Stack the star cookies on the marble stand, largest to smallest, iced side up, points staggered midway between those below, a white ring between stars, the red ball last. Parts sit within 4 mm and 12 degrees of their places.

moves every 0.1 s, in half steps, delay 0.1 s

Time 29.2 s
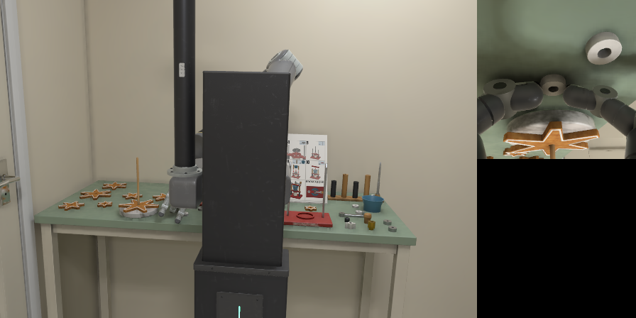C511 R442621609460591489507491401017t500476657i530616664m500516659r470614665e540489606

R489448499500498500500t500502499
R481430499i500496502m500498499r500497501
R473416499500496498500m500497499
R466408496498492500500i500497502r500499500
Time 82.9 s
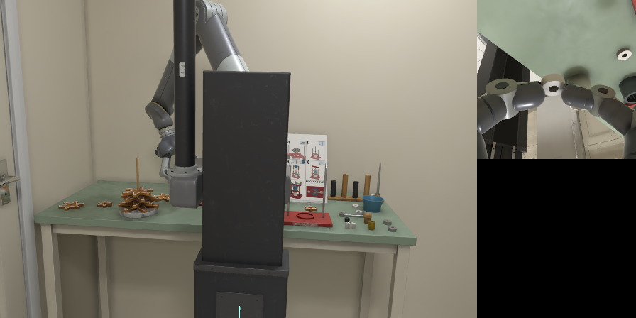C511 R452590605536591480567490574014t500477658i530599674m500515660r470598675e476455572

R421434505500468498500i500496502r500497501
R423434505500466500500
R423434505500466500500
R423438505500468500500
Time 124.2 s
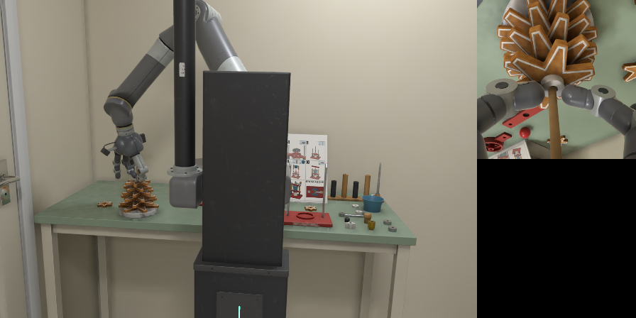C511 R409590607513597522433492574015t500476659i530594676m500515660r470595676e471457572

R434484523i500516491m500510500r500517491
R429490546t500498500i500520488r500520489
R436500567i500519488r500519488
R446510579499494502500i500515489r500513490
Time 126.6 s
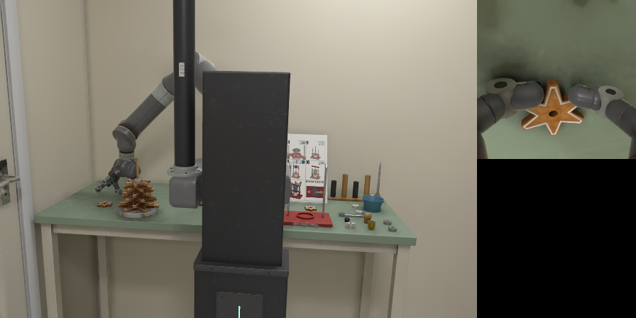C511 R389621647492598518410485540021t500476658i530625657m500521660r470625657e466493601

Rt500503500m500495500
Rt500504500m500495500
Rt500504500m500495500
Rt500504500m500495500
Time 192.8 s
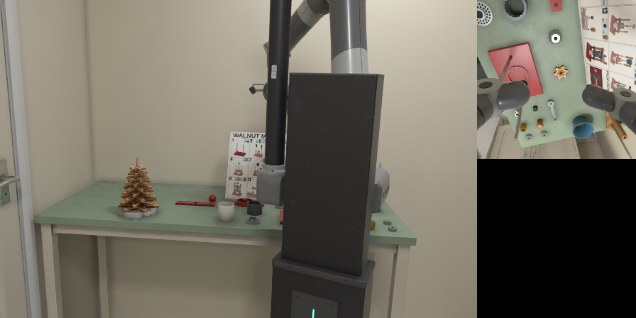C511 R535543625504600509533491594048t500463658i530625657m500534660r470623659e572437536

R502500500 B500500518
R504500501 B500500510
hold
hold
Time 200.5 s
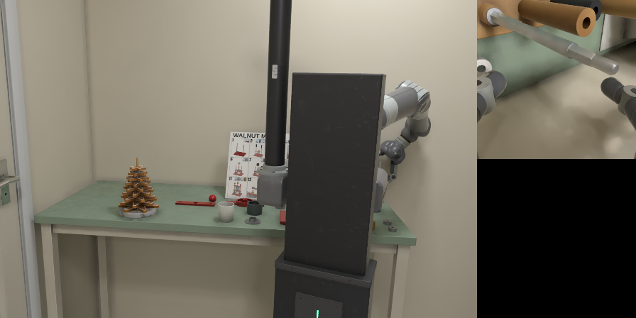C511 R646598676441580514422440515095t500437676i530625657m500555678r470622660e641513584

R509498496496500484500t500507500m500488492
R507498496498500484500t500509500m500487485
R509498496498500482500t500510500m500487486
R511498495496502483500t500509498m500490491
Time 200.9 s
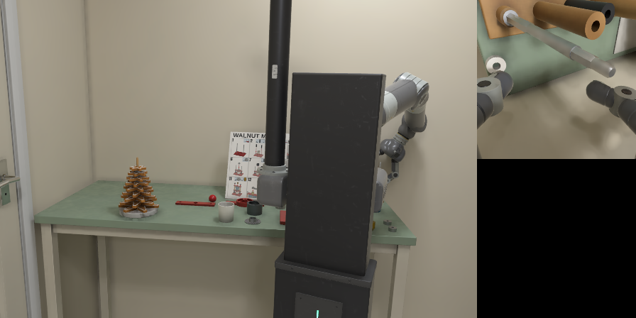C511 R648598675451586512415449517069t500445676i530625657m500537666r470622660e640507584

R510498498495502481500t500512490m500497496
R512498497497500480500t500512486m500498499
R512498497497500480500t500512485
R512500497495500481500t500509494m500498500
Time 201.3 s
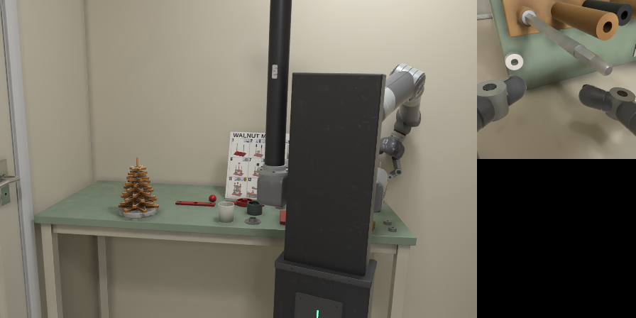C511 R651598674464593510409462519048t500460665i530625657m500531660r470622660e636499584

R510498500495500481500t500499504i500498502m500495498r500501499
R510500500497500480500t500497503i500500499m500499500r500503497
R510500500498500482500t500500496m500501500
R508504500496502484500t500503494m500502501
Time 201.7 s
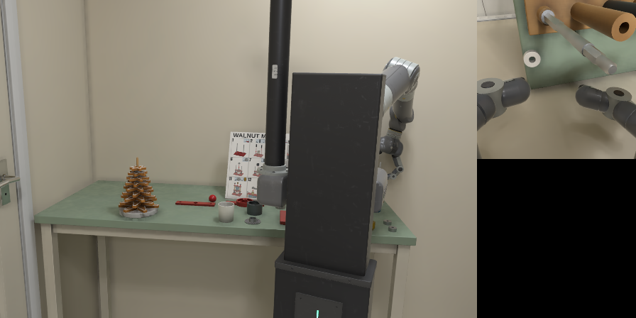C511 R654598674478597507405477519042t500463663i530622659m500528659r470621660e632494585

R509508502496502484500t500504496i500503497
R507512502499500486500t500503499
R507516502499500488500i500503497r500505496
R505518503498500490500
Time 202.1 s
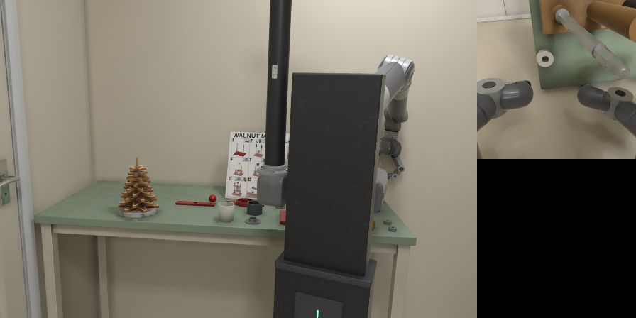C511 R656600674488599506403487521040t500467658i530620661m500530660r470621660e628492587

R503522503498500492500i500503497r500503497
R503524503i500506495
R500526502500500498500
R500526500i500505496
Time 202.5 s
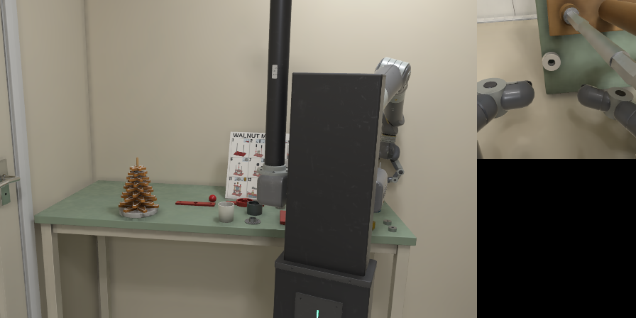C511 R657605675493600505403492521039t500467658i530620661m500530660r470625657e627494589

R500526500i500503497
R500526500
R500524500
R500524500
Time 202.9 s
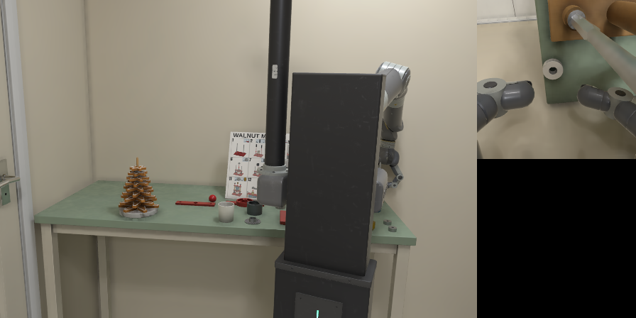C511 R657611675493600504403492521039t500467658i530624657m500530660r470625657e627497590

R500522500
R500520500
R500516500
R500514500
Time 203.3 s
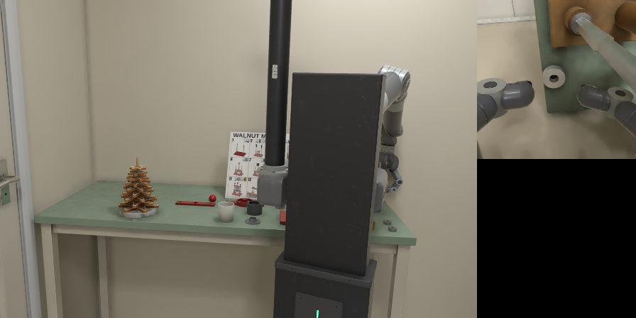C511 R657616675493600504403492521039t500467658i530625657m500530660r470625657e628500591

R500510500
R500506500
hold
hold
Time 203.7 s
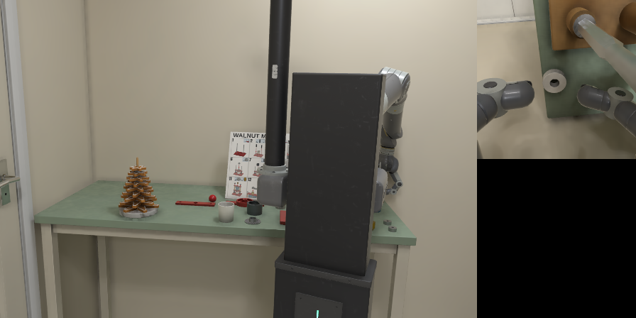C511 R657618675493600504402492521039t500467658i530625657m500530660r470625657e628502592

R500508498
R500514498
R500516500
R500510502
R500506500
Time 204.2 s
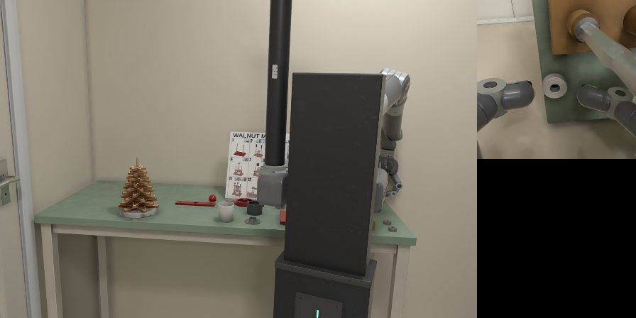C511 R657620675493600504403492521039t500467658i530625657m500530660r470625656e628503592

R500504500
hold
hold
hold
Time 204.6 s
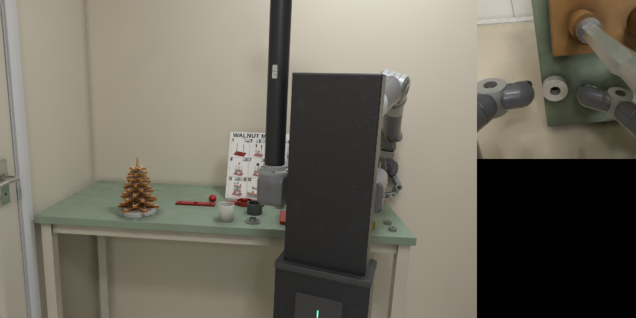C511 R657621675493600504402492521039t500467658i530625657m500530660r470625656e628504592

Rt500509500m500492500
Rt500513500m500488500
Rm500488500
Rt500509500m500495500
Rt500496499m500499499
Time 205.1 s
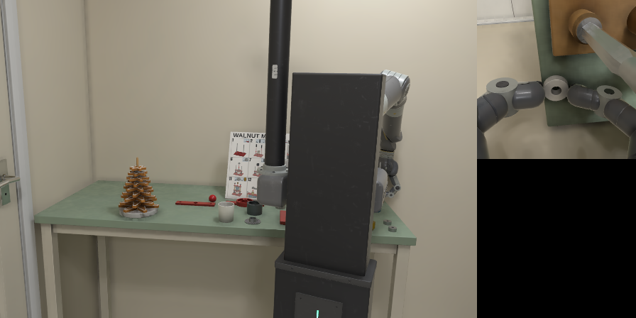C511 R657621675493600505402492521019t500478659i530625657m500520661r470625656e628504592

Rt500496498i500498502m500496497r500498502
Rt500497498i500493506m500494497r500493506
Rt500502498i500493506m500494498r500493506
Rt500503499i500492506r500492506
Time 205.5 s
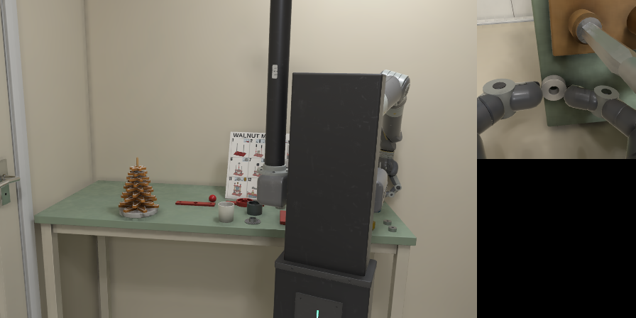C511 R657621675493600504402492521018t500475657i530621660m500517658r470621660e628504592

Ri500492506m500496499r500492506
R500498498t500503499i500492506m500495499r500492506
R500494498i500492505r500492505
R500488500t500504499i500493504r500493505
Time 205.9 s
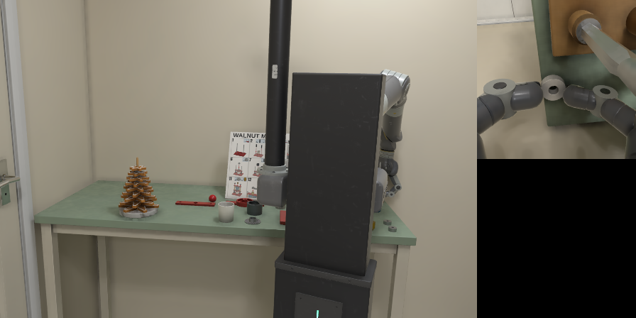C511 R657621675493600504402492521017t500475657i530612667m500516659r470612667e628503592

R500478500i500494504m500494497r500493504
R500468500t500505499i500492505m500493497r500493504
R500460500
R500454500m500492496r500494503
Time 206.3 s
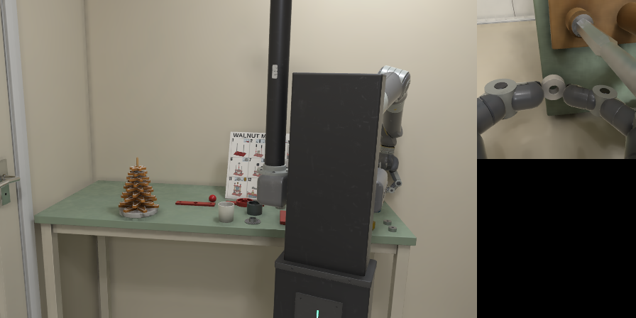C511 R657615675493600505402492521016t500476658i530603673m500516660r470603672e628500591

R500446500i500497501r500494503
R498440499
R497436495i500497501r500496502
R493432489i500496501
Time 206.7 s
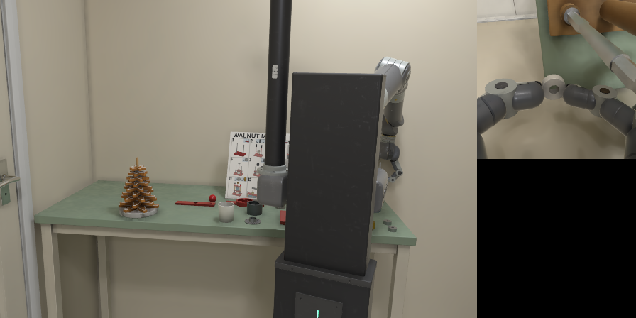C511 R657603674493600505402492521016t500476658i530598675m500516660r470597675e627493589

R489430488
R484430487
R480432486
R480436484
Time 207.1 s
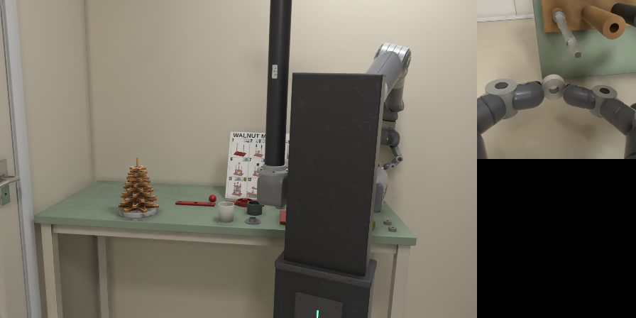C511 R654588672493600505402493521016t500476658i530594676m500516660r470595676e624483584

R480442486
R481452490
R484466492
R490478494
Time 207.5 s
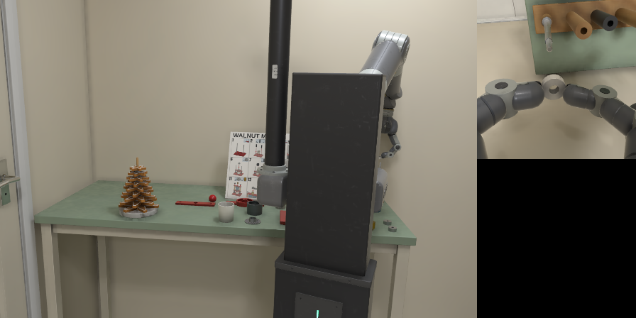C511 R650576669493600505402492521016t500476658i530594676m500516660r470595676e620474580

hold
hold
hold
R489494490
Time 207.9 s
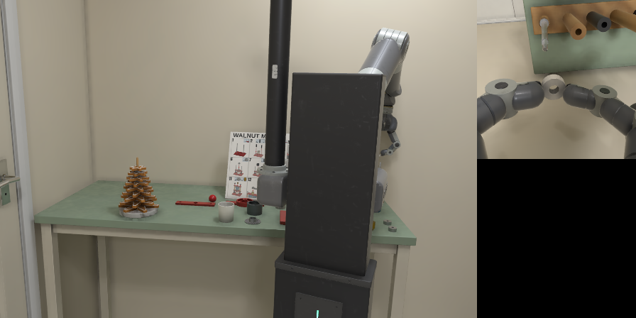C511 R649574669493600505402492521016t500476658i530594676m500516660r470595676e619472579

R476486479
R461478466
R446474456
R431474447
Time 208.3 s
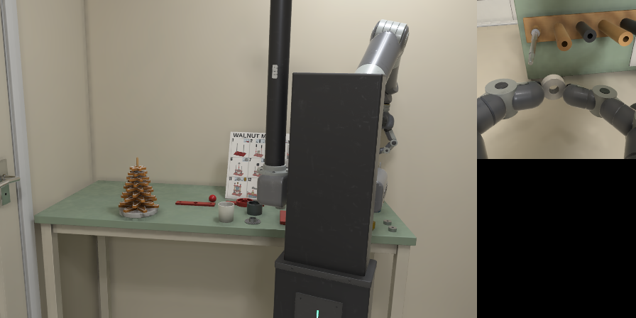C511 R642571663493600505402492521016t500476658i530594676m500516660r470595676e617466575

R418476444
R409482450
R404490460
R400496469t500504499m500491495
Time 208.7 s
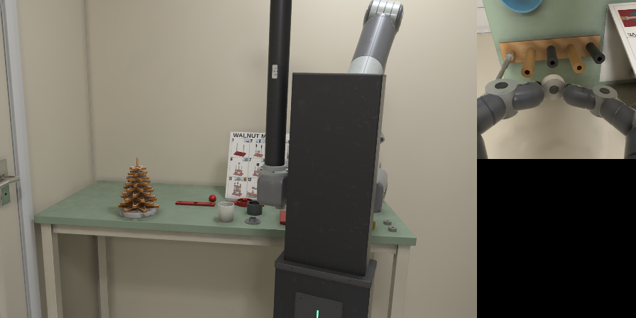C511 R624566652494600505402493521016t500476658i530594676m500516660r470595676e607454564

R397496474
R395496477
R396498479
R396500479499506502500
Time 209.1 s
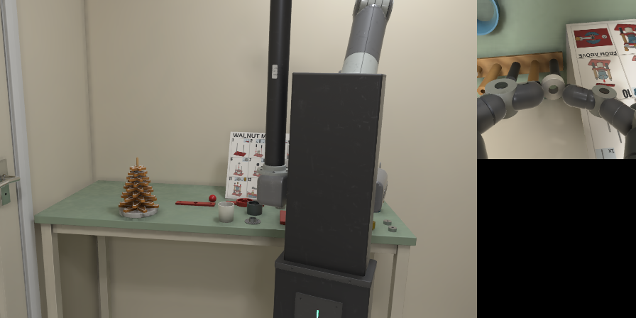C511 R600566646494600505403493521016t500476658i530594676m500516660r470595676e597447558

R396498480499512502500
R396498480500514502500
R396498480500514502500
R396498480499514502500
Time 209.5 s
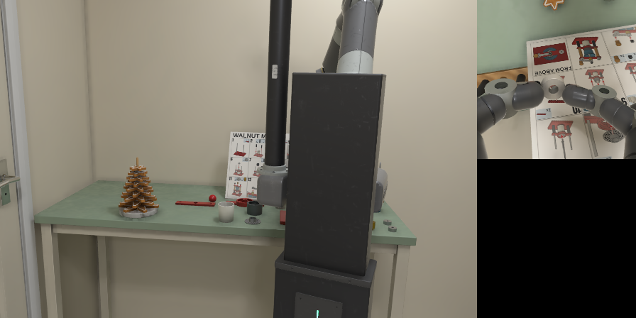C511 R577565642493600506405492530016t500476658i530594676m500516660r470595676e588444555

R396500480499514502500
R396498480500514502500
R396498480500514502500
R396498480500514502500
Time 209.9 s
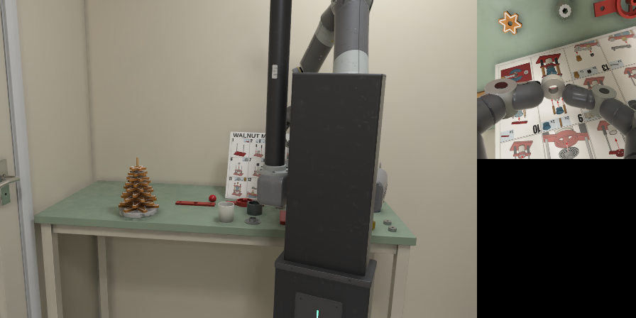C511 R554565637493600506409491540016t500476658i530594676m500516660r470595676e580442553

R396498480500514502500
R396498480500514502500
R396498480500514502500
R396498480500514502500
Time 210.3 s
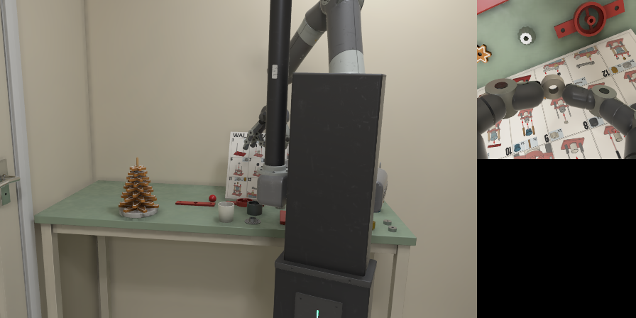C511 R531565633493600507414491551016t500476658i530594676m500516660r470595676e573442554

R396498479500514502500
R396498479500514502500
R396498480500514502500
R396498480500514502500
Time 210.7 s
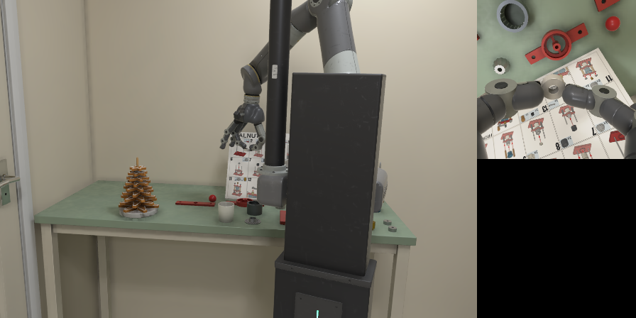C511 R508564628494599508421490560016t500476658i530594676m500516660r470595676e566443557

R396498479500514502500
R395498477500514502500
R396498479500514502500
R398498478500514502500
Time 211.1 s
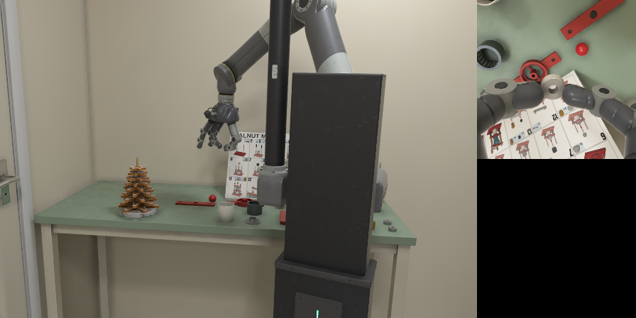C511 R484564624494599509428490569016t500476658i530594676m500516660r470595676e555447561

R398498478500514502500
R398498478502514501500
R398500478502514501500
R395500477500514502500
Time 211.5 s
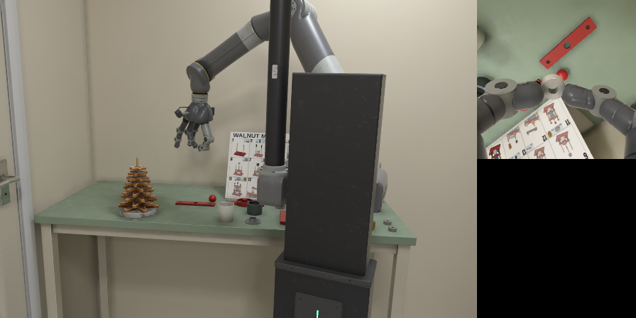C511 R461564619495599510436489576016t500476658i530594676m500516660r470595676e543453564

R397500476500514502500
R397500476502514501500
R397500476502512501500
R397500476500512502500
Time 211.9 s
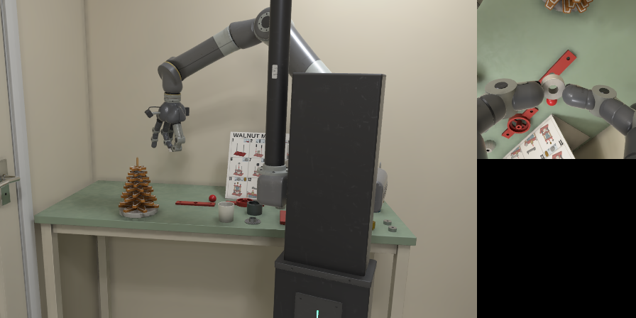C511 R438564614496599511446489583016t500476658i530594676m500516660r470595676e527462566

R402502479500514502500
R415502480502512501500
R430502482503508503500
R450502488
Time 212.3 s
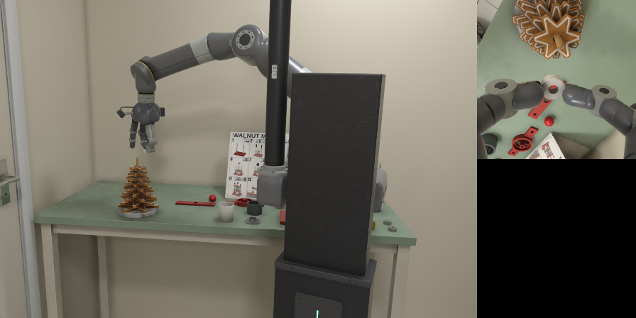C511 R417564609497599511454489588016t500476658i530594676m500516660r470595676e511475564

R467502492500502502500
R482502494
hold
hold
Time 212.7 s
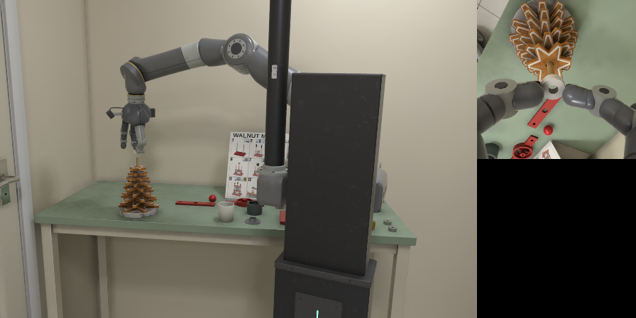C511 R411565608496599512455488589016t500476658i530594676m500516660r470595676e504481563

hold
R500506502495500497500
R499514502492500494500
R499518502495500495500
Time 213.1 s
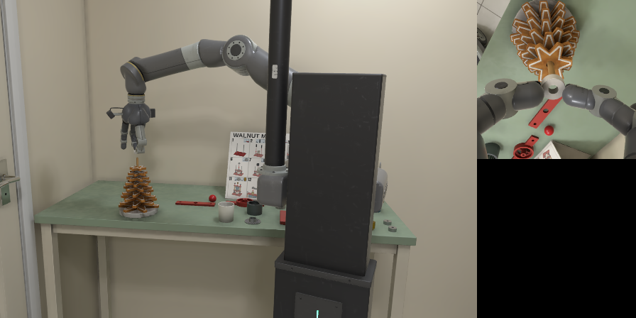C511 R411566608498600509455490589016t500476658i530594676m500516660r470595676e504482563

R500518500497500497500
R502514500
R502516500
R502520500
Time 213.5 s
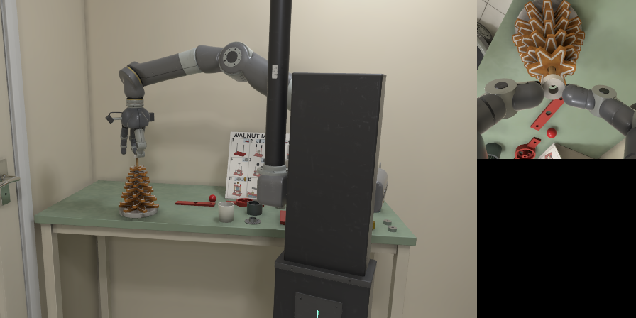C511 R411569608500600507455493589016t500476658i530594676m500516660r470595676e501487564

R500522500
R500522500
R500524500
R500522500
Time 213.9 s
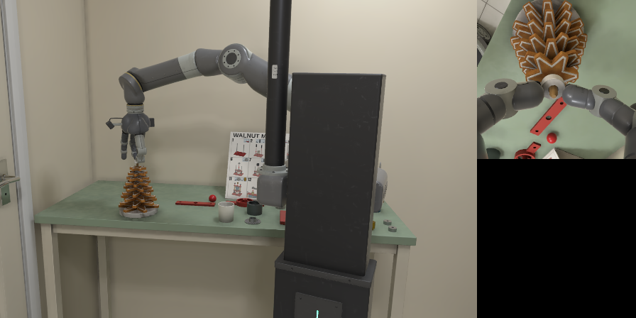C511 R411575608500600507455493589016t500476658i530594676m500516660r470595676e501488565

R502518500
hold
R500502500
hold
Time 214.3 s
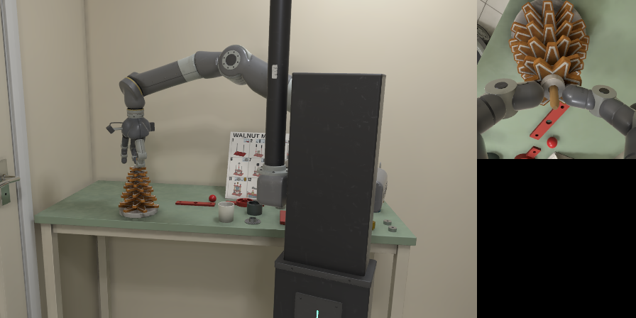C511 R411578608500600507455493589016t500476658i530594676m500516660r470595676e501489565

hold
R500498500t500503499m500493496
R502494500t500501500m500498499
R500484498t500499500m500501500
R501472498t500498500m500502500
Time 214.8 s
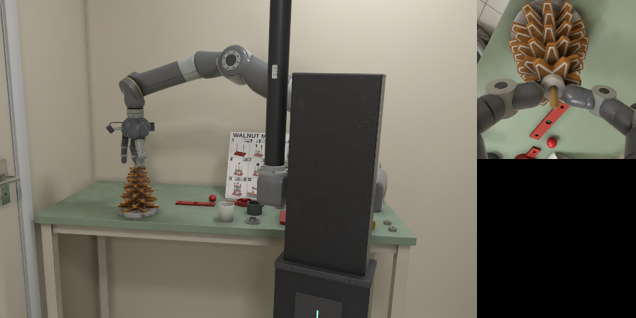C511 R411577608500600507455493589016t500476659i530594676m500516660r470595676e501489565

R515460494500506500500t500496500m500504500
R533454494500514500500t500491500i500511495m500511500r500511494
R561462497500522500500t500487502i500520489m500517500r500517491
R585474502500530500500t500491500r500522486
